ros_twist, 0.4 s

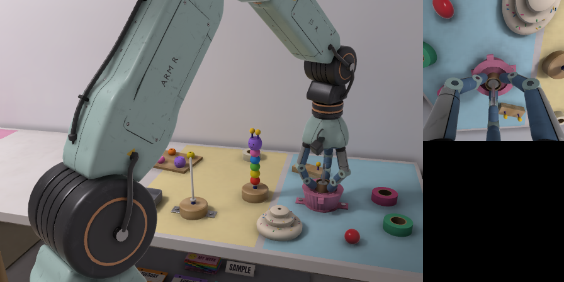R 458 -141 54, 1 0 -100, 41 91 0, 26, tips 0 -21 146, 18 10 146, -18 10 146. Base. Camera -338 -360 475, 79 49 -37, 51 -86 -4

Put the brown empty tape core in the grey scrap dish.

twist: {linear: {x: 0.000, y: 0.000, z: 0.011}, angular: {x: 0.00, y: 0.00, z: 0.00}}
gripper: {position: 0.011}
thumb: {thumb_x: 0.000, thumb_y: 0.000, thumb_z: 0.000}
index: {index_x: 0.000, index_y: 0.000, index_z: 0.000}
middle: {middle_x: 0.000, middle_y: 0.000, middle_z: 0.000}
cmd_vel: {linear: {x: 0.000, y: 0.000}, angular: {z: 0.000}}
